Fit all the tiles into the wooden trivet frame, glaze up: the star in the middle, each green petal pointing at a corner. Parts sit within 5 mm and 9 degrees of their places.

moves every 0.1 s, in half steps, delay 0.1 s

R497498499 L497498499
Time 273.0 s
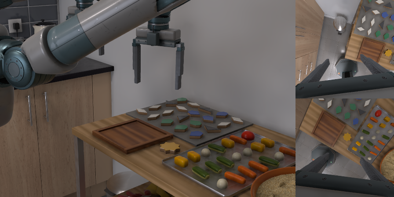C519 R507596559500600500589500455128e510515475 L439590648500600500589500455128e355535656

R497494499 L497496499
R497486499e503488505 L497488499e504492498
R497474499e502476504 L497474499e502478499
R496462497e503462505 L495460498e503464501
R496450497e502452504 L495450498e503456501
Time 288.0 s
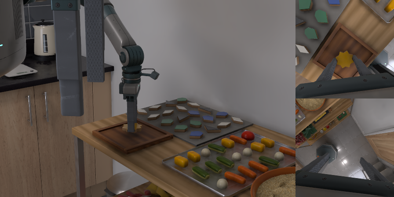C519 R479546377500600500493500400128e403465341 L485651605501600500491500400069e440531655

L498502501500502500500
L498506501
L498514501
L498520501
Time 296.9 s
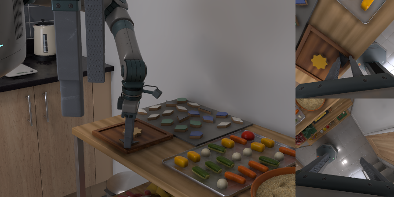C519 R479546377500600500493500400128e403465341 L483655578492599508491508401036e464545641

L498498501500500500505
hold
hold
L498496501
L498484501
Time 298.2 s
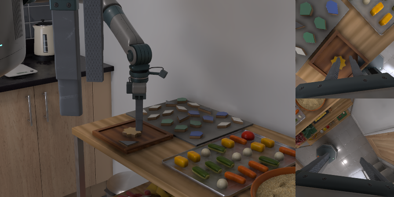C519 R479546377500600500493500400128e403465341 L493648601500600500503500400037e446532653

L568498663502476499500
L567502661502476499500
L565504662502476499500
L564510653502476499500
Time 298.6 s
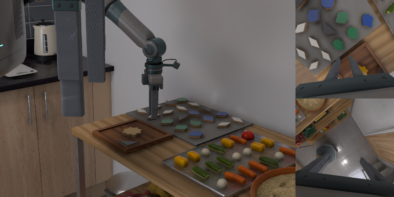C519 R480546377500600500493500400128e403465341 L506648630499600499518499402037e443530655

L557514639502478499500
L547516608502484499500
L532512578502488499500e533516482
L517506541e527508487
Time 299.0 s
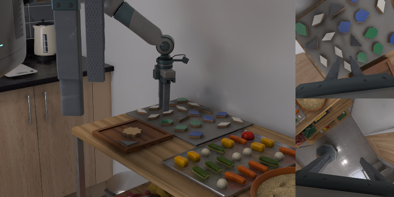C519 R479546377500600500493500400128e403465341 L517651655499600499531499405037e448533652

hold
hold
L497498499502500499500
hold
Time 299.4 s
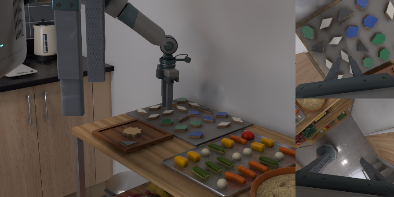C519 R479546377500600500493500400128e403465341 L520652661500600499534499406037e451534651

L497502499
L496512497502500499500
L498524496
L498526496
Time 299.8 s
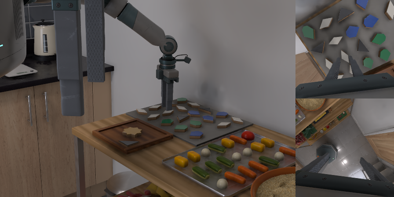C519 R479546377500600500493500400128e403465341 L519652661500600500534500406037e451534651

L499522498
L497512499
L497504499500500500489
hold
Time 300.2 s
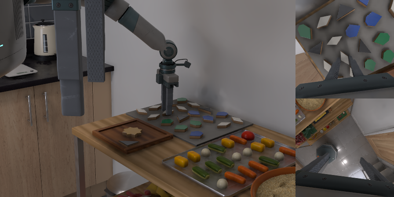C519 R479546377500600500493500400128e403465341 L520657660500600500534500406037e453537649

hold
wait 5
L498496496
hold
hold
